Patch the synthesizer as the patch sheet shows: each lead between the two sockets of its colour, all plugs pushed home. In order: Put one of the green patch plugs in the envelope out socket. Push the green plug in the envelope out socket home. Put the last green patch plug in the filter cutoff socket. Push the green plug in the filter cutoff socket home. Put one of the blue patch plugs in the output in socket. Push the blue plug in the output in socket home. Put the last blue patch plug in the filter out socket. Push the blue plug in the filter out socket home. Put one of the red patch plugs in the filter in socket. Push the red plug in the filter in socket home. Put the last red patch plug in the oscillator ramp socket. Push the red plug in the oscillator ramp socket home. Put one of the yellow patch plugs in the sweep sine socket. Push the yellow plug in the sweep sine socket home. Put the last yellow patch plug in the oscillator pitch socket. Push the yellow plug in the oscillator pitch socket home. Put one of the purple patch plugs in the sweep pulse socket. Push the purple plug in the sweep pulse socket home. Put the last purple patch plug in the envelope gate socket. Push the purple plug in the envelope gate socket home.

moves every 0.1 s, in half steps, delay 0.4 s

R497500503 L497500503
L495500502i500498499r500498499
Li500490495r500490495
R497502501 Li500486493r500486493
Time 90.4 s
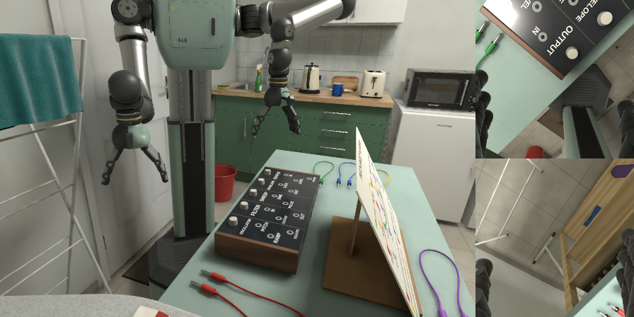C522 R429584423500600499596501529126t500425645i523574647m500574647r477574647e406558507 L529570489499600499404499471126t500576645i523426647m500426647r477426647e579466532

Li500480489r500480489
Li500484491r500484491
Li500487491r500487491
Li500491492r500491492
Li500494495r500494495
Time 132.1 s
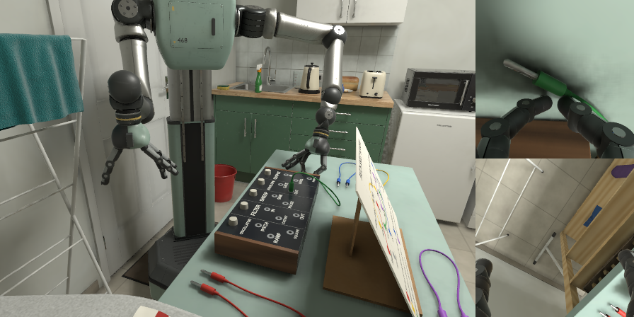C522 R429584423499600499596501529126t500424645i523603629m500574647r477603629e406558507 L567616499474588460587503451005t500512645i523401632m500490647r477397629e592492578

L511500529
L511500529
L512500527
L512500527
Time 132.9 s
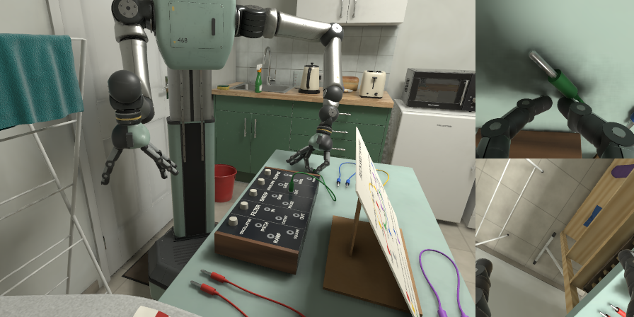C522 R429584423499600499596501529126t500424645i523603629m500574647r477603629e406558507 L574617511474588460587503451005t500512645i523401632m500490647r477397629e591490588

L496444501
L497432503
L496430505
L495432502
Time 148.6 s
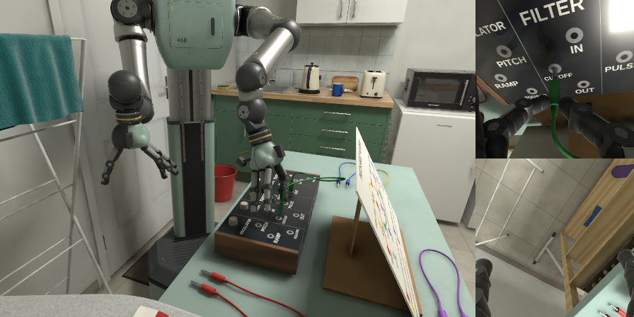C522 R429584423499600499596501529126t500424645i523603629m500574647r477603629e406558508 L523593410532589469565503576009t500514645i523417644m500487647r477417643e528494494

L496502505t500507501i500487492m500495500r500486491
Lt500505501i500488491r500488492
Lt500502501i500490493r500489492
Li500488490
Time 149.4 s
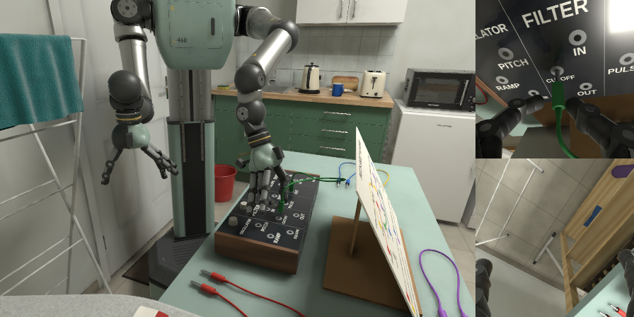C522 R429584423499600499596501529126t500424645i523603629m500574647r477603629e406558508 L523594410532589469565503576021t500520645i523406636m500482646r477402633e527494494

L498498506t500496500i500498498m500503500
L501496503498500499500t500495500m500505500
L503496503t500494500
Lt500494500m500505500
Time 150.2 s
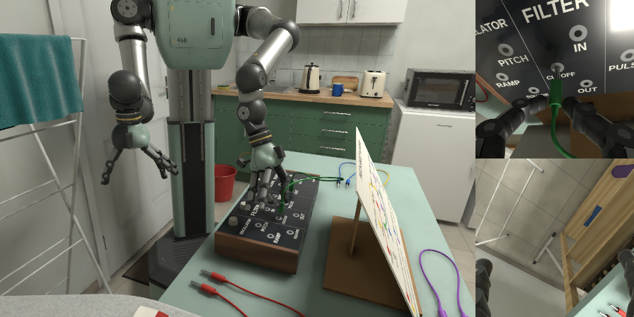C522 R429584423499600499596501529126t500424645i523603629m500574647r477603629e406558508 L524593409532589468566504575013t500516645i523400631m500486647r477398629e527494494

Lt500470481i500505504m500543468
Lt500471482i500506505m500542470r500506505
Li500505503r500506505
Lt500474485i500504502m500540473r500506505
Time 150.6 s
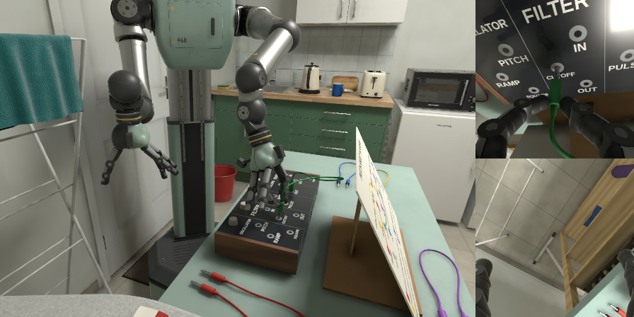C522 R429584423499600499596501529126t500424645i523603629m500574647r477603629e406558508 L524593409532589468566504575009t500514645i523400632m500487646r477398630e528494494

Lt500479489i500504503m500534480r500507505
L496500505t500485493i500507504m500526487r500507505
L494502506t500488495i500507504m500522490
L492506506i500502501
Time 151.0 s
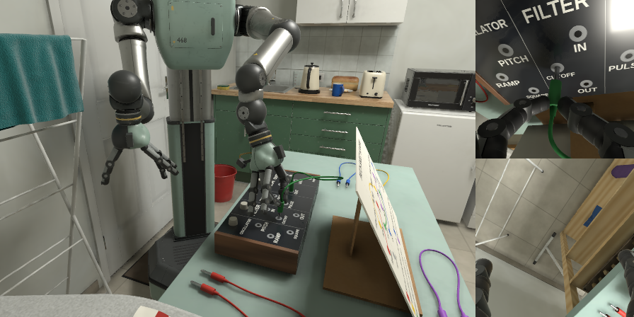C522 R429584423499600499596501529126t500424645i523603629m500574647r477603629e406558508 L524593409532589468566504575006t500512644i523409639m500488646r477405636e528494494

L492508506i500496497r500501500
L494512506t500485493m500524488r500499499
L495516507t500482492i500493496m500528485
L497520509t500480489m500533481
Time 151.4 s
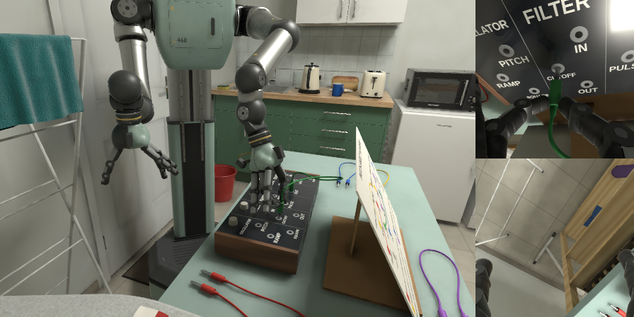C522 R429584423499600499596501529126t500424645i523603629m500574647r477603629e406558508 L523593409532589468566504575007t500513644i523418645m500487646r477412641e527494494

L497524509t500477488m500536478
L497528509t500475486m500540474
L495530509t500472483m500543470
L495534509
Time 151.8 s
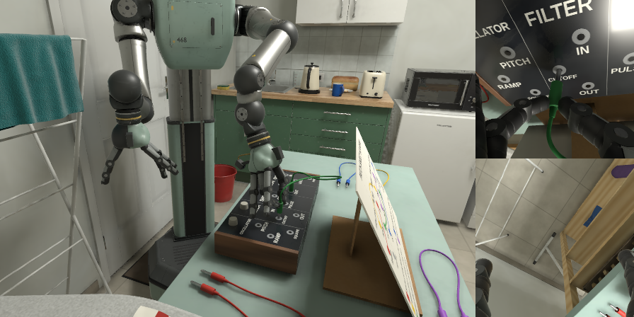C522 R429583423500600499596501529126t500424645i523603629m500574647r477603629e406558508 L523594409533589467565504576007t500512644i523416643m500487646r477416643e526495494

L497538509t500473484
L496542511
L494546511
L497544508
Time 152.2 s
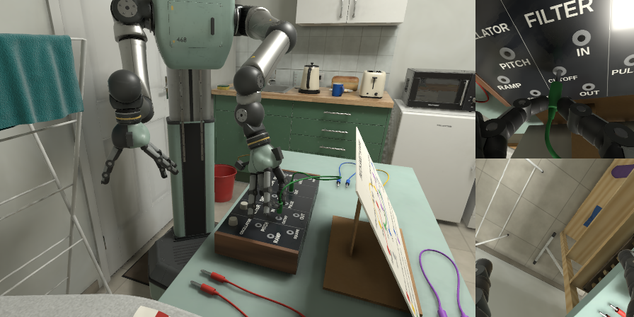C522 R429583423500600499596501529126t500424645i523603629m500574647r477603629e406558507 L523594409533588467565504576006t500511643i523412641m500487646r477416643e526496494

L510522497t500478487m500531477
L508512501t500480489m500530479r500495497
Lt500508504i500489491m500492504r500484489
Lt500505504i500486489r500482486
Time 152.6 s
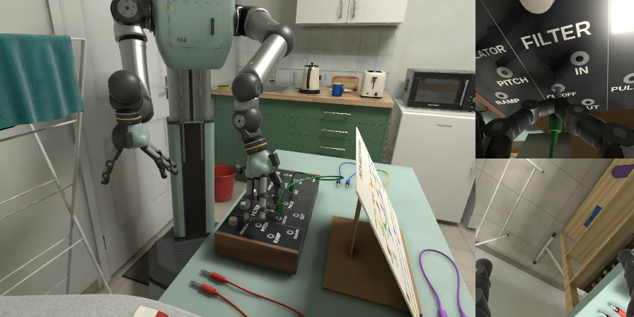C522 R429584423500600499596501529126t500424645i523603629m500574647r477603629e406558507 L521600411532589468566504575000t500507641i523412640m500496642r477416643e524498494

Lt500504504
hold
Lt500509504m500497501r500496497
L509506499t500515504m500494500r500496496
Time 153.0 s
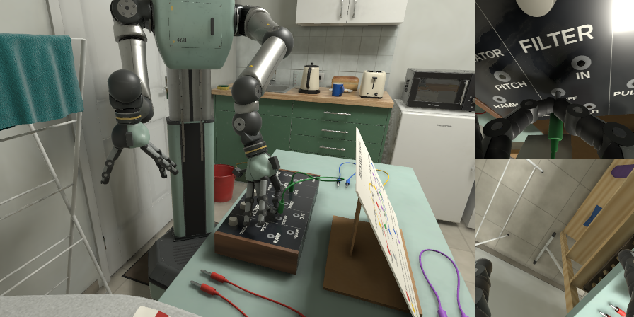C522 R429583423500600499596501529126t500424645i523603629m500574647r477603629e406558507 L521601410532589468566504575000t500507641i523408638m500493644r477409638e524500494

L509502499t500519504i500499499m500493500
L511500499t500519505m500495500r500497497
Lt500519504
L504494506t500511502e492502499
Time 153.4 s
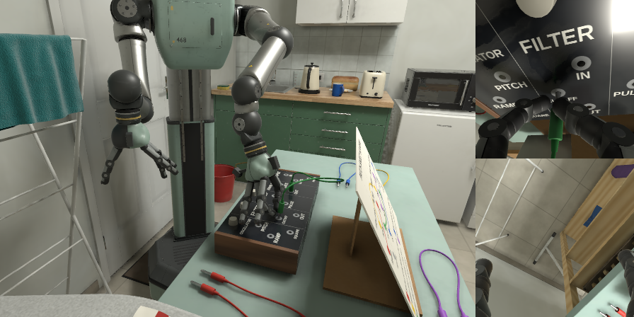C522 R429583423500600499596501529126t500424645i523603629m500574647r477603629e406558507 L521601410532589468566504575002t500508642i523398630m500488647r477401633e524500494

L497482509t500499500
L495474507t500493499
L495476507
L498480506
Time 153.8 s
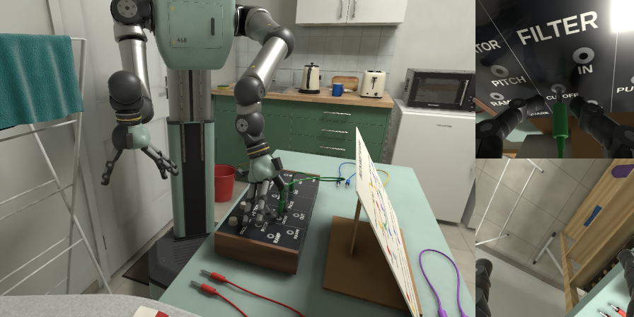C522 R430584422499600499596501529126t500424645i523603629m500574647r477603629e406558507 L523601409532589468565504576026t500526646i523399630m500482646r477398630e524499494

L501482504500500500500
L500486506
hold
hold
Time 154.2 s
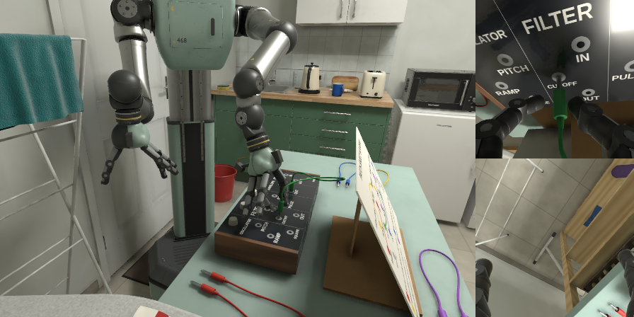C522 R429583423500600499596501529126t500424645i523603629m500574647r477603629e406558507 L522596409532589468566504575023t500522645i523399630m500482646r477398629e526496493

L496500505
hold
hold
hold
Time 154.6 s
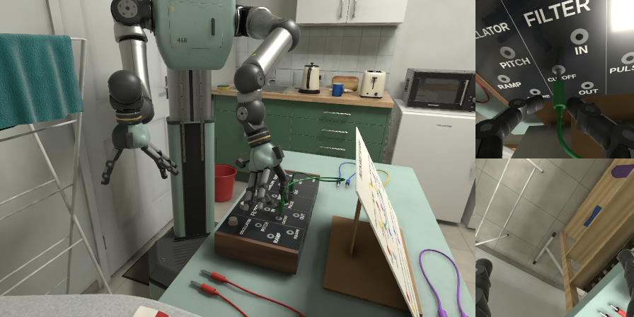C522 R429584423499600499596501529126t500424645i523603629m500574647r477603629e406558507 L523593409532589467566504575021t500521645i523399630m500482646r477398629e527494493

hold
L502500505t500499500
L507498505
hold
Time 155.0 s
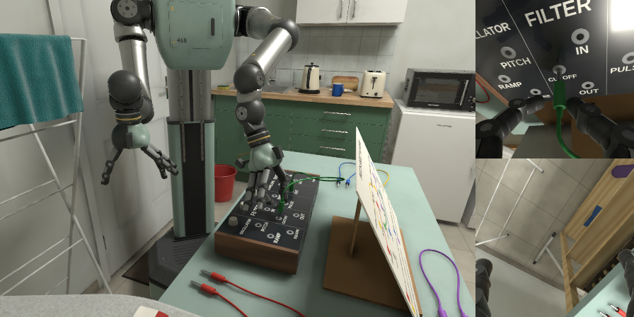C522 R429584423499600499596501529126t500424645i523603629m500574647r477603629e406558507 L523593409532589467566504575021t500521645i523399630m500482646r477398629e527494493

L500498506
hold
hold
hold
L498502506t500496500m500503500
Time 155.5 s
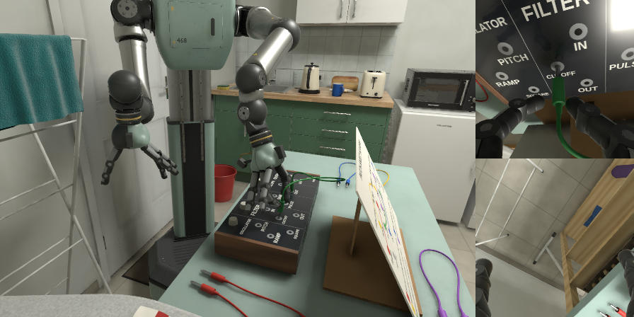C522 R429584423499600499596501529126t500424645i523603629m500574647r477603629e406558507 L524593409532589467566504575021t500520645i523399630m500482646r477398629e528493494

Lt500495500m500505500
Lt500495500
L495502507t500494500m500505500
Lt500494500m500505500
Lt500499500m500501500
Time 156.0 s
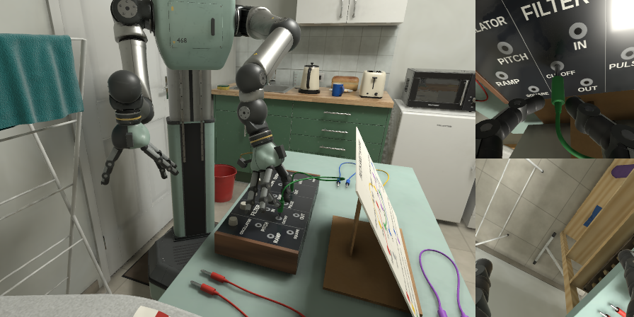C522 R429584423499600499596501529126t500424645i523603629m500574647r477603629e406558507 L524593409532589467566504575020t500520645i523399630m500482647r477398629e528493494

Lt500491496i500501500m500515493r500502502
L498500506t500481490i500503502m500530483r500505504
Lt500473483i500506505m500540472r500506505
Lt500473484i500506504r500506505
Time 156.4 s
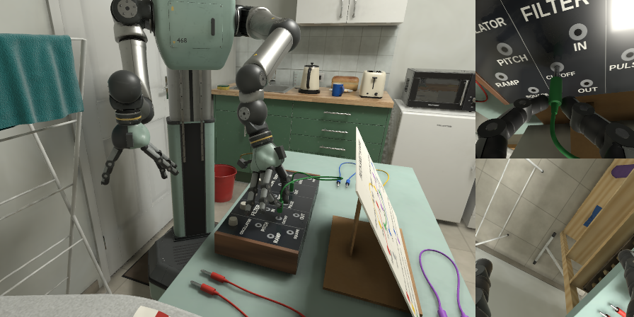C522 R429584423499600499596501529126t500424645i523603629m500574647r477603629e406558507 L524593409532589467566504575010t500515645i523399630m500487647r477398629e528494494

Lt500473484i500504503m500540473r500506505
Li500503502r500507505
Lt500476487i500501501m500537476r500507505
Lt500482491i500502501m500530483r500507504
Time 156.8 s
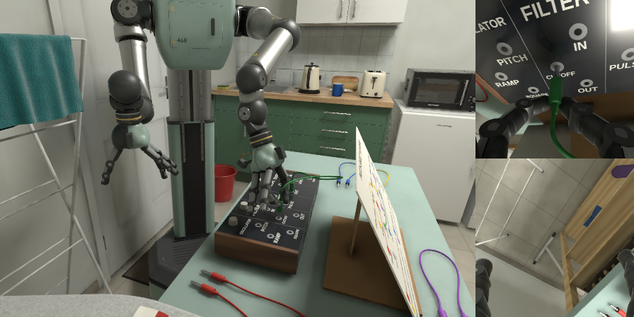C522 R429584423499600499596501529126t500424645i523603629m500574647r477603629e406558507 L524593409532589467566504575006t500512644i523405635m500489646r477402633e528494494

L493498508t500488495m500522490r500507504
L489498509m500521490r500507504
L489502507i500502501r500507504
L494508506i500503502r500506503
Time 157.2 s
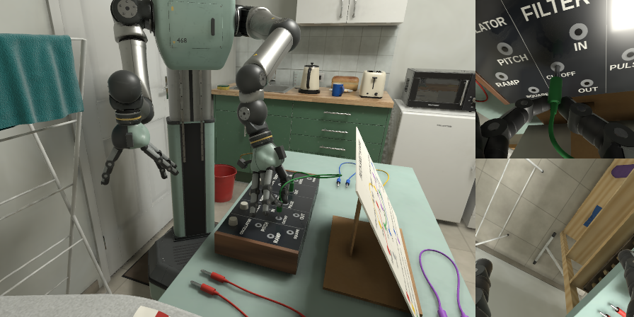C522 R429584423499600499596501529126t500424645i523603629m500574647r477603629e406558507 L524593409532589467566504575005t500512644i523412640m500489645r477409638e528494494

L495510507
L495512509t500485493m500524488
L495516509t500482492i500500499m500528485r500502501
L495518509t500480490i500499499m500532481
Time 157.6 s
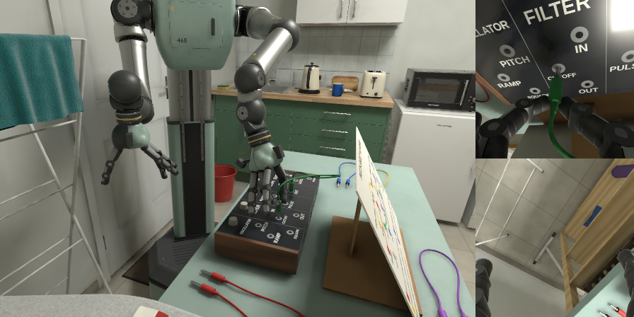C522 R429584423499600499596501529126t500424645i523603629m500574647r477603629e406558507 L523593409532589467566504575006t500512644i523413641m500489646r477417643e527494493

L493520508t500477488i500499499m500536478
L493524508t500475486i500503502m500539474
L492526510t500472484i500504502m500542470
L492526510
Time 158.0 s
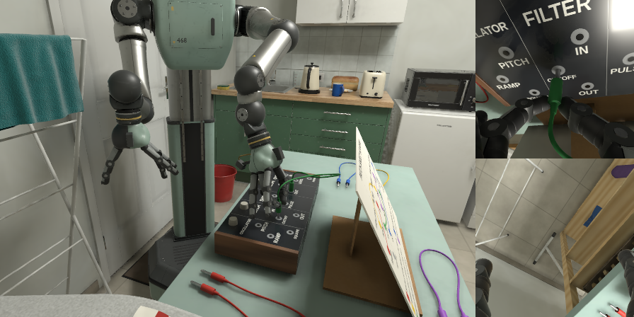C522 R429583423499600499596501529126t500424645i523603629m500574647r477603629e406558507 L523594409533589467566504575006t500512644i523416643m500489646r477421645e527495494

L490524511i500501500
L487528512t500472483i500501500m500540471
L487530512i500502501
L482528515
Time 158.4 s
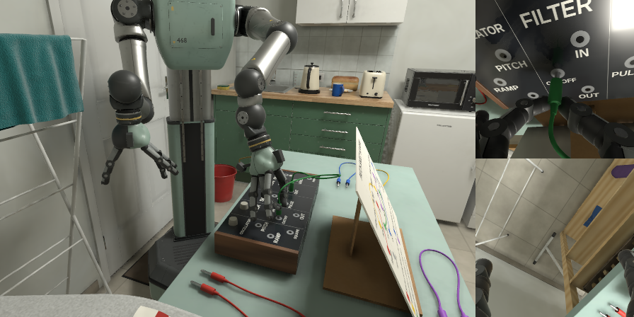C522 R429584423499600499596501529126t500424645i523603629m500574647r477603629e406558507 L524596409533588467565504576004t500512644i523417643m500490645r477422645e526496494

L477522517t500477486i500503501m500534475
L476518519i500502500
Lt500507503i500476484m500496504r500475484
Lm500498504
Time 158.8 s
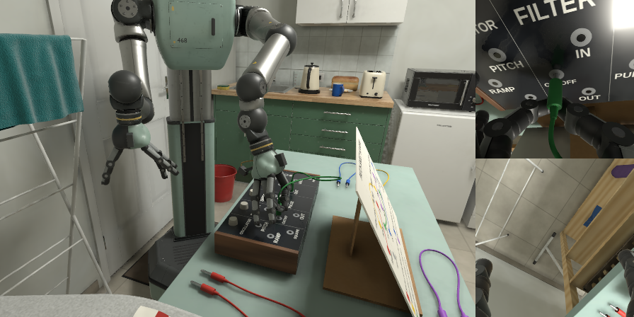C522 R430584422499600499596501529126t500424645i523603629m500574647r477603629e406558507 L525599408533588467565504576000t500507642i523420644m500496643r477422645e525498494

L477516517
Lt500500501m500502499
Lt500485493i500502501m500523487r500500499
Lt500472485i500506505m500537474r500503503
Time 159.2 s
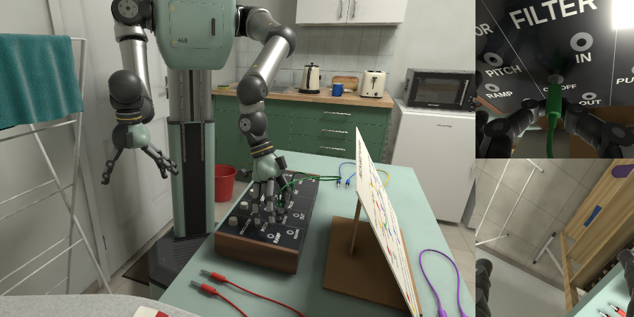C522 R429583423499600499596501529126t500424645i523603629m500574647r477603629e406558508 L525600408533588467565504576000t500508642i523418643m500496643r477418643e525499494

Lt500486494i500502502m500520490r500501501
Lt500502501i500497498m500499501r500498498
L487498512t500503501
Lt500503501m500499501
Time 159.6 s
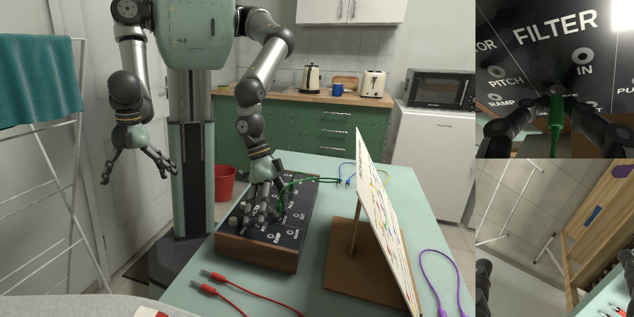C522 R429584423499600499596501529126t500424645i523603629m500574647r477603629e406558508 L523601409533589467566504575007t500515645i523398630m500490647r477399631e524499494

L492494510t500502500m500499500
L495486507m500499499
L499478504t500505499m500495499r500496497
L501474504t500507499m500492499r500495496
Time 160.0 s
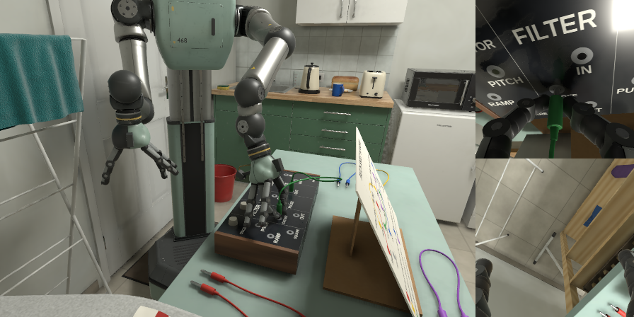C522 R429583423499600499596501529126t500424645i523603629m500574647r477603629e406558508 L523601409532589467566504575010t500516646i523399631m500488648r477402633e524499494

L500474506i500499499m500494499
L498476506t500502499
L498482506t500498500r500498498
hold
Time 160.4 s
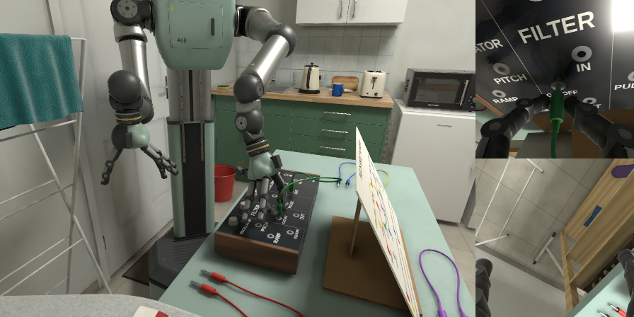C522 R429584423499600499596501529126t500424645i523603629m500574647r477603629e406558507 L522599409532589467566504575014t500519646i523398630m500487648r477402634e525498494

Lt500497500
Li500498498
L496500505r500497497
L496498505t500497500m500504500r500498498
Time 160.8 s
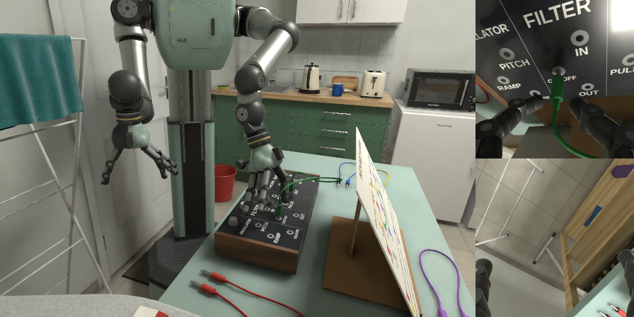C522 R429584423499600499596501529126t500424645i523603629m500574647r477603629e406558507 L523594409532589467566504575025t500523645i523399630m500481647r477399631e527494494

L498496506t500495500m500506500
L499494504t500495500i500498498
Lt500495500m500506500
Lt500495500m500506500
Lt500495500i500498498m500506500
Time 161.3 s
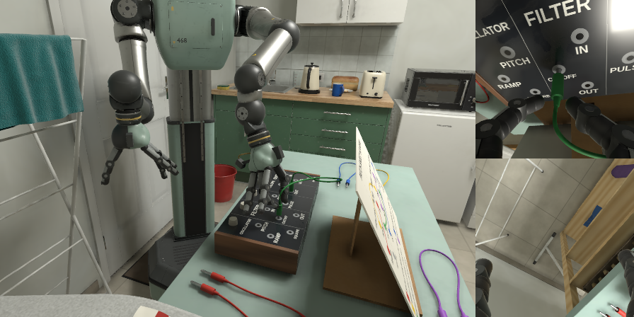C522 R429584423499600499596501529126t500424645i523603629m500574647r477603629e406558507 L523593409532589467566504575020t500520645i523399631m500483647r477400631e527494494

L497500508t500495500m500506500
Lt500495500m500506500
Lt500494498i500498498m500509496r500498498
Lt500483492i500501500m500526485r500501500
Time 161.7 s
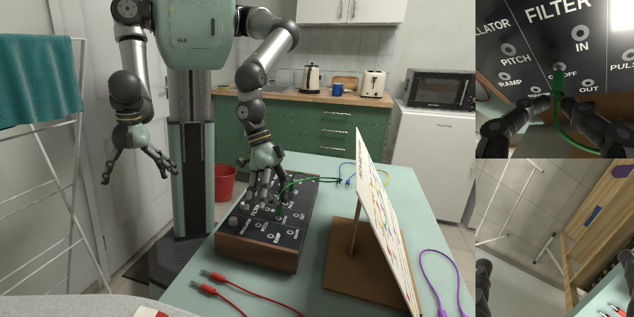C522 R429584423499600499596501529126t500424645i523603629m500574647r477603629e406558507 L523593409532589467566504575007t500514645i523399631m500489647r477400632e527494494

Lt500473485i500504503m500538473r500504503
Lt500471483i500506505m500540470r500506504
L495500507i500505504r500505504
Lt500473482i500503502m500538468r500503502
